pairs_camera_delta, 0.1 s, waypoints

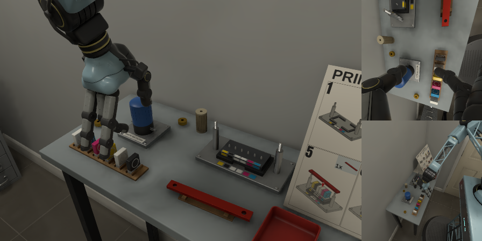R -110 -18 725, 28 68 68, -53 70 -48, 63, tips 0 -47 176, 30 125 157, 0 40 178, -30 125 157. Camera 536, -6 -83 -56

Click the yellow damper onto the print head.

position x=-61 y=+39 z=+33 rotation rx=-0.1 ry=-0.3 rz=+0.4 grip=-5 thumb thumb_x=+0 thumb_y=+4 thumb_z=+0 index index_x=+0 index_y=+0 index_z=+0 middle middle_x=+0 middle_y=-1 middle_z=+0 ring ring_x=+0 ring_y=-1 ring_z=+0
